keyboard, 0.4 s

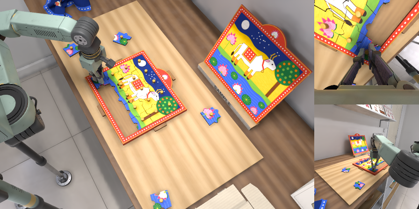R -221 892 600, 0 100 0, -44 0 -90, 9. Base. Camera 1764, 0 88 47, 100 0 0

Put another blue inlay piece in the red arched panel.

> f5 x9
